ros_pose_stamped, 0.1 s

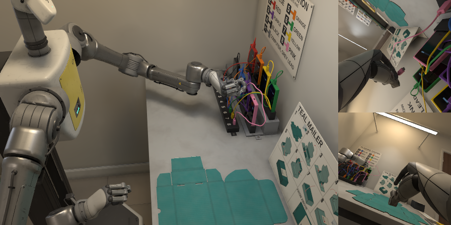R 275 -237 99, 84 31 -44, 47 -2 88, 9, tips 17 33 122, 18 68 124, 7 47 81, -11 44 71. L 761 129 246, 96 -18 21, 14 97 17, 0, tips 19 -46 123, 20 -56 123, 7 -48 68, -11 -46 60. Base. Camera 398 -912 1025, 3 76 -65, 100 -8 -4
right_pose: {position: {x: 0.2753, y: -0.2375, z: 0.0994}, orientation: {x: 0.546, y: 0.649, z: 0.460, w: 0.262}}
right_gripper: {position: 0.0089}
right_thumb: {thumb_x: 0.0167, thumb_y: 0.0326, thumb_z: 0.1220}
right_index: {index_x: 0.0180, index_y: 0.0684, index_z: 0.1238}
right_middle: {middle_x: 0.0072, middle_y: 0.0471, middle_z: 0.0806}
right_ring: {ring_x: -0.0107, ring_y: 0.0438, ring_z: 0.0715}
left_pose: {position: {x: 0.7607, y: 0.1289, z: 0.2455}, orientation: {x: 0.112, y: 0.618, z: -0.002, w: 0.778}}
left_gripper: {position: 0.0000}
left_thumb: {thumb_x: 0.0188, thumb_y: -0.0457, thumb_z: 0.1232}
left_index: {index_x: 0.0196, index_y: -0.0561, index_z: 0.1235}
left_middle: {middle_x: 0.0073, middle_y: -0.0483, middle_z: 0.0675}
left_ring: {ring_x: -0.0106, ring_y: -0.0462, ring_z: 0.0601}
base: {forward: 0.0000, left: 0.0000, turn_left: 0.000}

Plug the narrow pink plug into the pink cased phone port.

right_thumb: {thumb_x: 0.0169, thumb_y: 0.0327, thumb_z: 0.1220}
right_index: {index_x: 0.0179, index_y: 0.0683, index_z: 0.1238}
right_middle: {middle_x: 0.0071, middle_y: 0.0471, middle_z: 0.0807}
right_ring: {ring_x: -0.0108, ring_y: 0.0440, ring_z: 0.0712}
left_pose: {position: {x: 0.7845, y: 0.1321, z: 0.2375}, orientation: {x: -0.015, y: 0.651, z: -0.018, w: 0.759}}
left_thumb: {thumb_x: 0.0237, thumb_y: -0.0814, thumb_z: 0.0982}
left_index: {index_x: 0.0276, index_y: -0.0240, index_z: 0.0965}
left_ring: {ring_x: -0.0106, ring_y: -0.0462, ring_z: 0.0600}
base: {forward: 0.0001, left: 0.0000, turn_left: 0.000}
